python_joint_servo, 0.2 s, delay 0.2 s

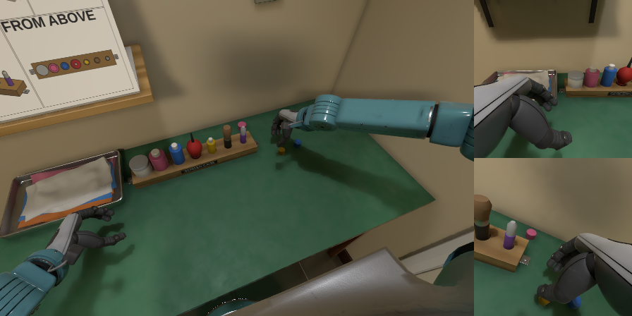R joints 64 60 -84 94 41 -38 73, 549 -318 832, 5 25 -97, 98 -22 0, 35, tips 14 22 125, 22 72 126, 4 72 125. L joints 1 50 -31 132 6 -52 95, 408 179 862, 23 -57 -79, -93 -38 0, 52, tips 15 -14 124, 21 -81 126, 4 -80 125. Torso joints 318. Base. Head -20 53. Camera 134 -26 1365, 57 -21 -80, -34 -94 0
right.servo_j([1.120, 1.050, -1.467, 1.640, 0.708, -0.665, 1.278])
right.gripper.move(0.035)
right.move_thumb(0.014, 0.022, 0.125)
right.move_index(0.022, 0.072, 0.126)
right.move_middle(0.004, 0.072, 0.125)
left.servo_j([0.019, 0.876, -0.539, 2.297, 0.104, -0.907, 1.653])
left.gripper.move(0.052)
left.move_thumb(0.015, -0.014, 0.124)
left.move_index(0.021, -0.081, 0.126)
left.move_middle(0.004, -0.080, 0.125)
torso.move(0.318)
base.move(0.000, 0.000, 0.000)
head.move(-0.351, 0.920)

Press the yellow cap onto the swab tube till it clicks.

right.servo_j([1.090, 1.048, -1.478, 1.629, 0.644, -0.689, 1.282])
right.gripper.move(0.036)
right.move_thumb(0.015, 0.022, 0.125)
right.move_index(0.021, 0.072, 0.126)
left.move_thumb(0.015, -0.013, 0.124)
